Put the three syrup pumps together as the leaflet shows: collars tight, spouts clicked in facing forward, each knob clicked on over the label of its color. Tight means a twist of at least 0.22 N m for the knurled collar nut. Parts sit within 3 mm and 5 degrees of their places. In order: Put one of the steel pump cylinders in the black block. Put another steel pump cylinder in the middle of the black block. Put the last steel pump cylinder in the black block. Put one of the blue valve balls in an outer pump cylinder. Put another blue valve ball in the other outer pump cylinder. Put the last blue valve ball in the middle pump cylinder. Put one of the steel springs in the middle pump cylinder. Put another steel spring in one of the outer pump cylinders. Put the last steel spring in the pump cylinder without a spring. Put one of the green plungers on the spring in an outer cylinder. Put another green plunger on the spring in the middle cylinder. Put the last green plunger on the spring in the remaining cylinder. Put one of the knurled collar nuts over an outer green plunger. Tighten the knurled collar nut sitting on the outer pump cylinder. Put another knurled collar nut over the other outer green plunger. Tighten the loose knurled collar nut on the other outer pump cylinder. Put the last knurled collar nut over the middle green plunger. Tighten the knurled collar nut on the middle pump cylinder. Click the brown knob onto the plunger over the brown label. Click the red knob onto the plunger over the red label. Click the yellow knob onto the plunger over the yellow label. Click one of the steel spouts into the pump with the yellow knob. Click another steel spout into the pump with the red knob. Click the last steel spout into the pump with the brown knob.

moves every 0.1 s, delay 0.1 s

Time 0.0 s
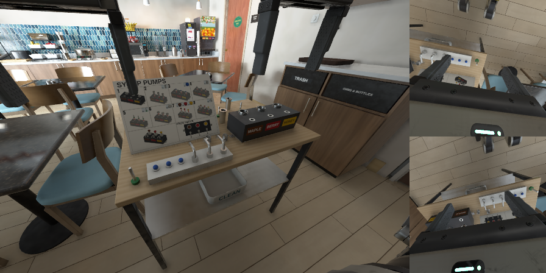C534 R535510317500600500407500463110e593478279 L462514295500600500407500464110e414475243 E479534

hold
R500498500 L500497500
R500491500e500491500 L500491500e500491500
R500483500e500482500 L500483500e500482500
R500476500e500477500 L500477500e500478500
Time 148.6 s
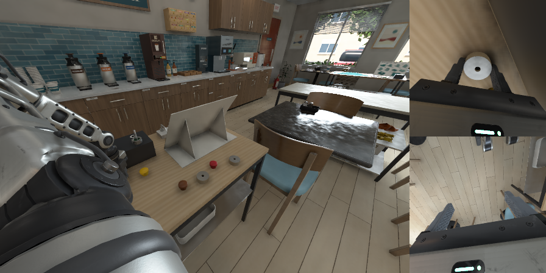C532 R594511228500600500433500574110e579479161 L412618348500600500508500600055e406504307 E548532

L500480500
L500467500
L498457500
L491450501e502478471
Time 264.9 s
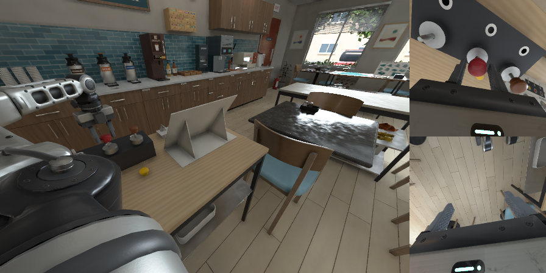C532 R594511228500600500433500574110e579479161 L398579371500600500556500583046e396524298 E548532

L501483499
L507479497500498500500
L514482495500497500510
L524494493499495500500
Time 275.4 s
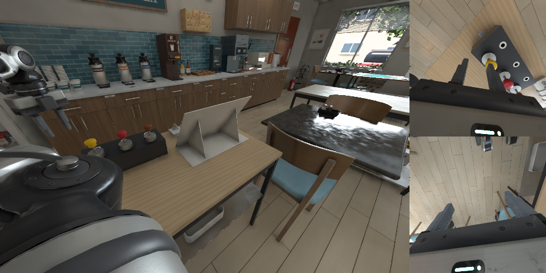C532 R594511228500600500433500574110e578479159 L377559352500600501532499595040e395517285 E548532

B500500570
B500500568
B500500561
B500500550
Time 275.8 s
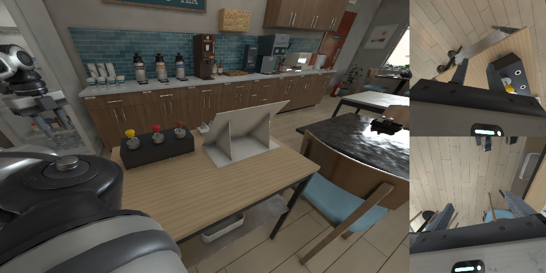C532 R594511228500600500433500574110e579479161 L377559352500600501532499595040e393517282 E548532

B500500536
L501500501 B500500520
B500500504
R500500499 L502500501 B497500493
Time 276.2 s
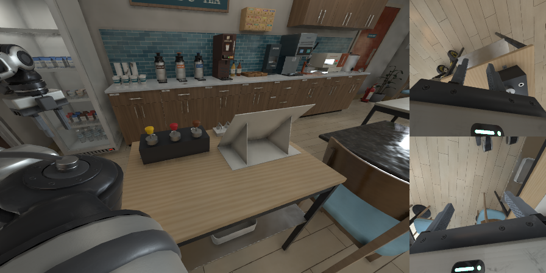C532 R594511228500600500433500574110e579479161 L377559352500600501532499595040e393517283 E548532

L501500501 B492500486
B487500481
B484500474
L500500500 B480501467
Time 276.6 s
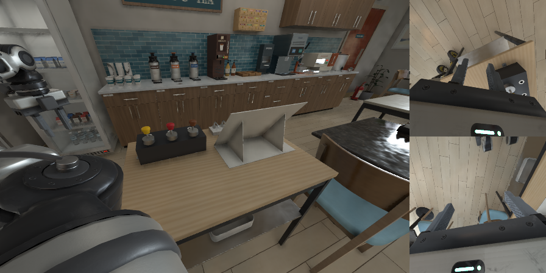C532 R594511228500600500433500574110e581479163 L377559353500600501532499595040e393517283 E548532

B476501461
R499500499 L500500500 B472501456
L500500500 B469501450
R500500499 B466502444
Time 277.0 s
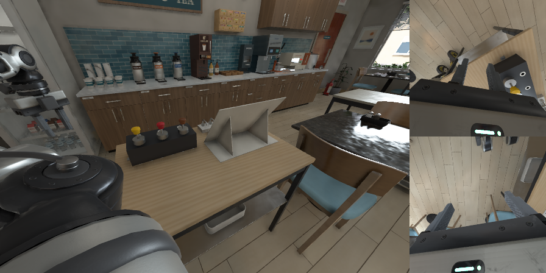C532 R594511228500600500433500574110e582479164 L377559353500600501532499595040e393517282 E548532

B463502439
L500500500 B460502435
B457503431
L500500500500501500500 B455503427
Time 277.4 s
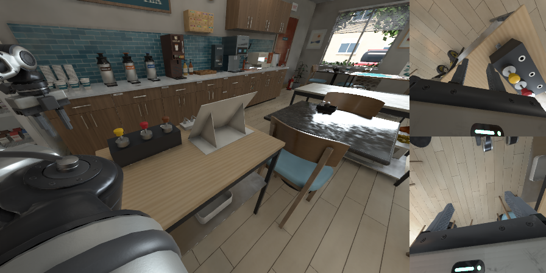C532 R594511228500600500433500574110e583479165 L377559353500600500532500595040e393517282 E548532

B453503423
B451504420
R500500499 L500500500 B450504418
B449504417
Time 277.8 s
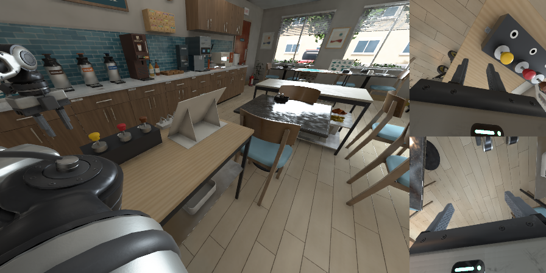C532 R594511228500600500433500574110e579479161 L377559353500600500533500594040e393517283 E548532

B448504415
B448504414
L500500500 B448504414
B448504415
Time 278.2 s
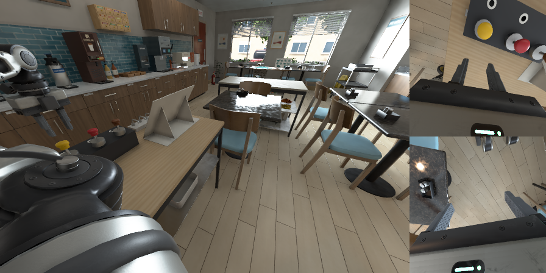C532 R594511228500600500433500574110e583479166 L377559353500600500533500594040e393517282 E548532

B448504416
B449504418
B451504420
B452504422
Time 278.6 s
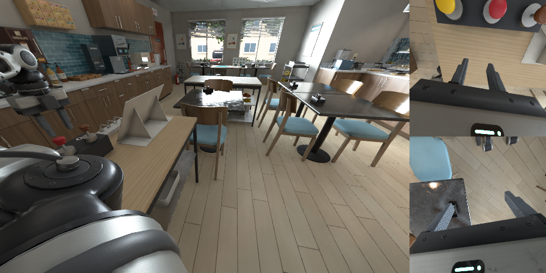C532 R594511228500600500433500574110e583479165 L378559353500600500533500594040e394517282 E548532

B454503424
B456503428
B459502433
B461502437
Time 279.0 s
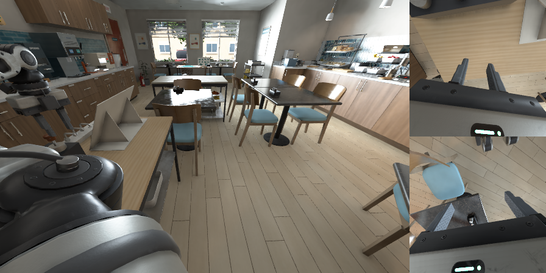C532 R594511228500600500433500574110e583479165 L378559353500600500533500594040e393517282 E548532

R500500501 B464502441
L499500500 B468502446
L499501500 B471501452
B474501458
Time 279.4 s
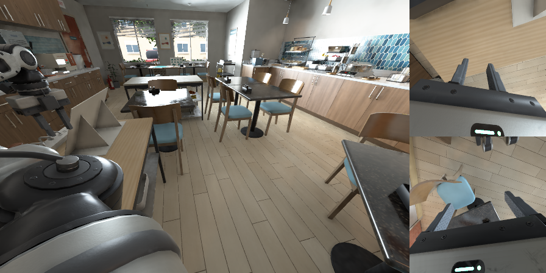C532 R594511228500600500433500574110e582479163 L377559353500600500533500595040e394517283 E548532

B478501465
R500500501 B482500471
L500500500 B486500477
B490500483
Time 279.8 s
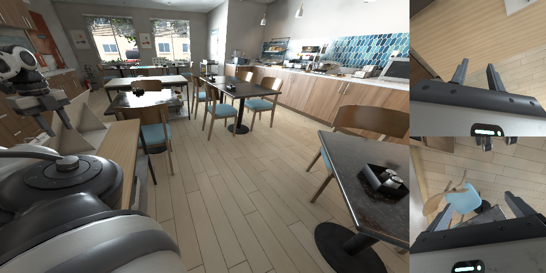C532 R594511228500600500433500574110e580479161 L377560353500600500533500594040e394517283 E548532

R500500501 L499500499500499500500 B494500490
hold
B496500498
B490500496
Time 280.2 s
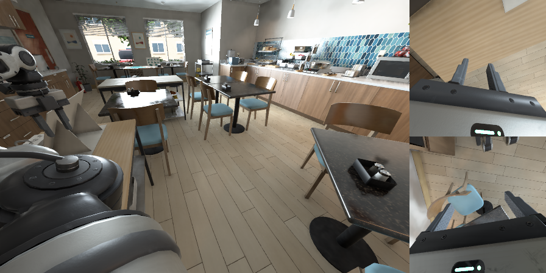C532 R594511228500600500433500574110e579479161 L377559352500600500532500595040e393517283 E548532

B483500492
B476500488
B470501485
B464501483
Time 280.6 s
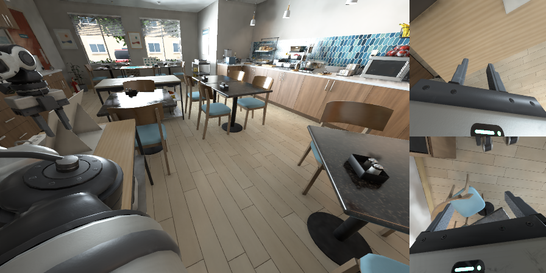C533 R594511228500600500433500574110e581479163 L377559352500600500532500595040e394517283 E548532

B459501480
L500500500 B454501477
R500500499 B449501475
B444501473
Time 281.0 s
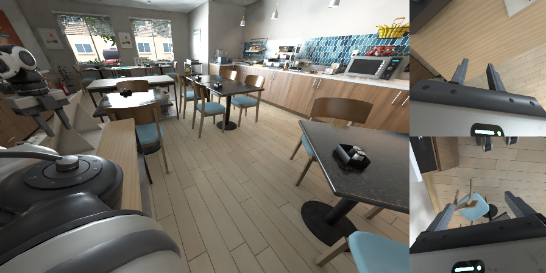C532 R594511228500600500433500574110e582479164 L377559352500600500532500595040e395517284 E548532

B440501471
B436502469
B433502468
B431502467
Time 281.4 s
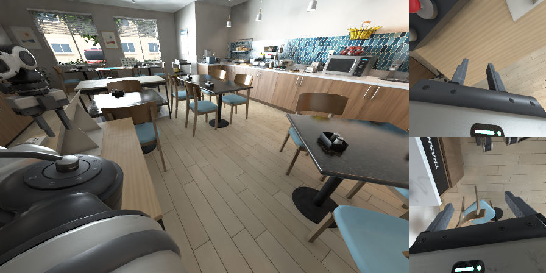C532 R594511228500600500433500574110e583479165 L377559352500600500532500595040e395517284 E548532

B429502465
B428503464
B426503464
R499499500 B426502464
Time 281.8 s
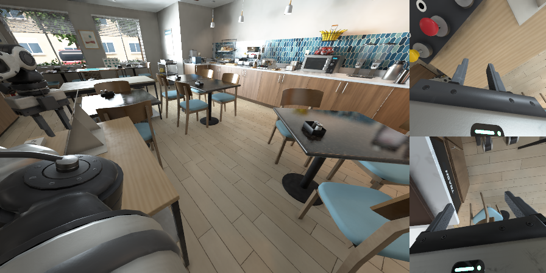C532 R594511228500600500433500574110e579479161 L377559353500600500532500595040e393517283 E548532

B426502464
B427502465
L500500501 B428503466
B431502466
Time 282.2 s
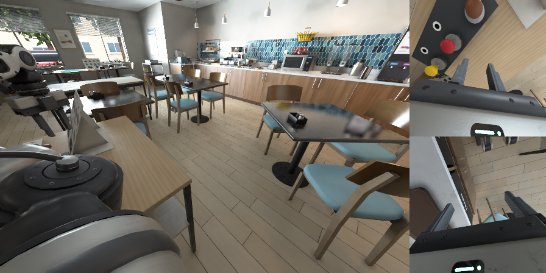C532 R594511228500600500433500574110e583479165 L377559353500600500532500595040e395517284 E548532

B433502467
B436502469
B439502471
B444501472
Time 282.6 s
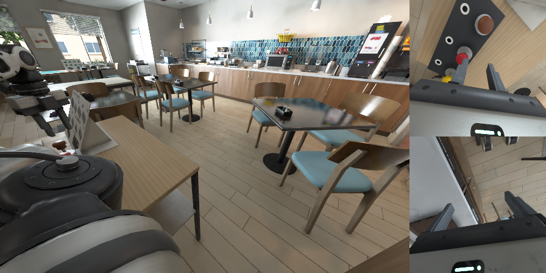C532 R594511228500600500433500574110e582479164 L377559353500600500532500595040e395517284 E548532

B448501474
B453501477
B458501480
B463501482
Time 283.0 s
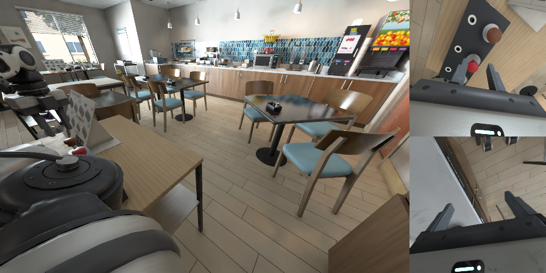C532 R594511228500600500433500574110e582479163 L377559353500600500532500595040e395517284 E548532

R501501501 L500500500 B469500485
B476500488
B482500491
B488500494
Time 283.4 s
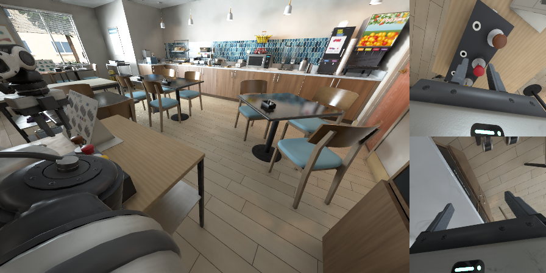C532 R594511228500600500433500574110e580479162 L377559353500600500532500595040e394517284 E548532

hold
B496500496
B491500488
B482501478
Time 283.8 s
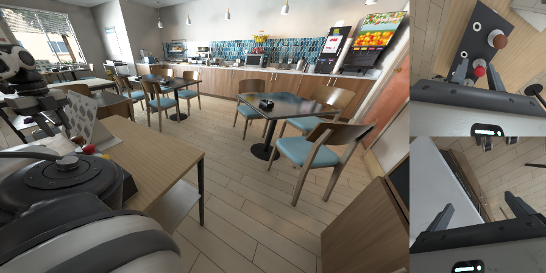C533 R594511228500600500433500574110e580479161 L377559352500600500532500595040e393517282 E548532

L499500499 B474501468
R499499499 B467501459
B461501450
L501500500 B455502443
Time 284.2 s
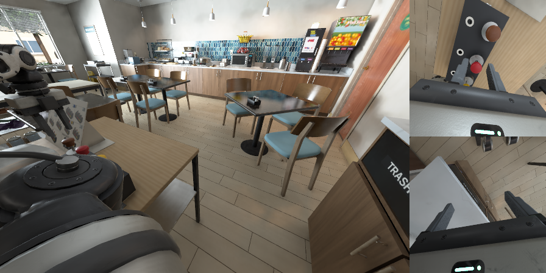C533 R594511228500600500433500574110e582479164 L377559353500600500532500595040e394517283 E548532

B449503436
R499500499 B445504430
B442504425
B439504422
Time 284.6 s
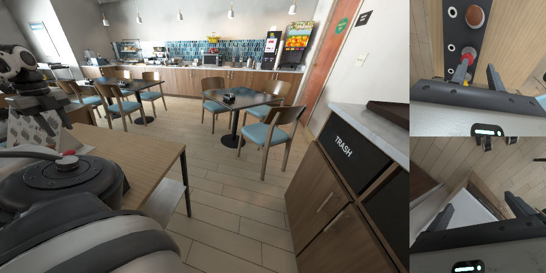C532 R594511228500600500433500574110e583479166 L377559353500600500532500595040e394517283 E548532

L500500501500501500500 B437505419
R499499499 B436505418
R499499500 B437505419
B438505421
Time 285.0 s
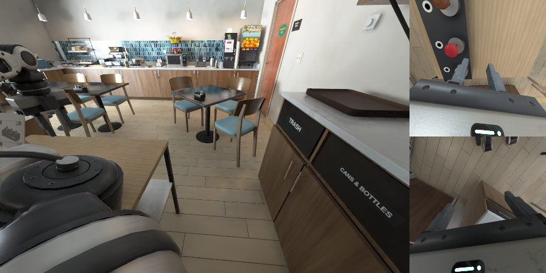C532 R594511228500600500433500574110e579479161 L378559353500600500533500594040e393517284 E548532

B440504423
B443504427
B448503433
L500501500 B453503439
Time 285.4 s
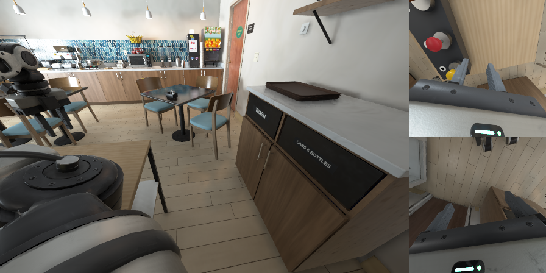C532 R594511228500600500433500574110e583479165 L378559353500600500533500594040e394517283 E548532

B458502446
L500500500 B464502454
R500500501 L499500500 B471501463
B479500473
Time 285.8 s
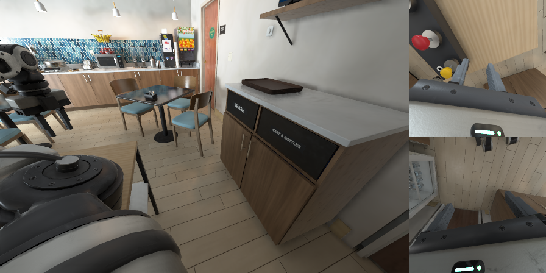C532 R594511228500600500433500574110e580479161 L378559353500600500533500594040e394517284 E548532

R501500502 L500500500 B487500483
R501501502 L500500499500499500500 B494500493
B494500505
B488500519
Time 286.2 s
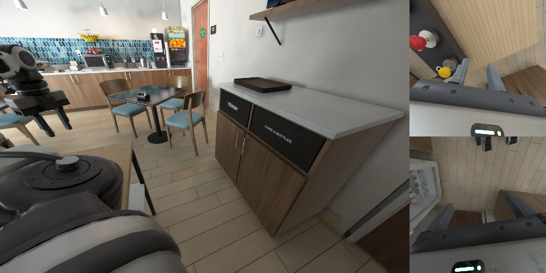C532 R594511228500600500433500574110e579479161 L377559352500600500532500595040e394517283 E548532

R499499499 B478499534
R498498499 L497500498 B469498547
R499499500 B461498558
B456498566
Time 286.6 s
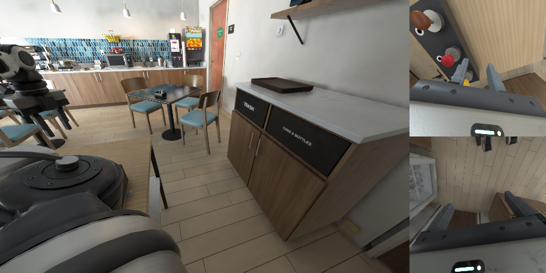C533 R594511228500600500433500574110e579479161 L377559352500600500532500595040e396517286 E548532

R499500500 L499500499 B452497572
L499500499 B451497574
B452497573
B456497568
